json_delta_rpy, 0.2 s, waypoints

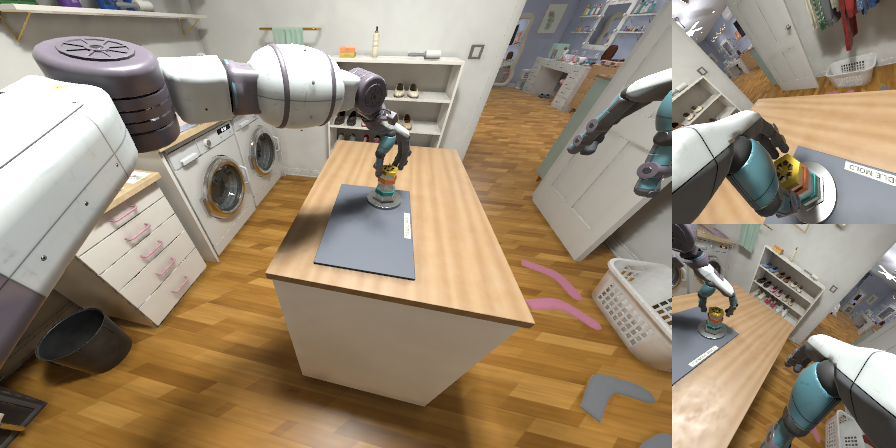R 647 -377 305, 0 0 -100, 100 0 0, 119, tips 21 -14 152, 30 130 154, 6 130 155. L 911 -49 136, 0 0 -100, -72 69 0, 66, tips 21 -15 153, 34 -101 155, 9 -101 155. Camera 238 13 471, 74 12 -66, 16 -99 0

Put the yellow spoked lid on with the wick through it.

{"right": {"position": {"x": 0.0, "y": 0.1, "z": -0.1}}, "left": {"position": {"x": 0.0, "y": 0.0, "z": 3.5}, "thumb": {"thumb_x": 0.2, "thumb_y": -0.2, "thumb_z": 0.0}, "index": {"index_x": 0.0, "index_y": 0.5, "index_z": 0.0}}}
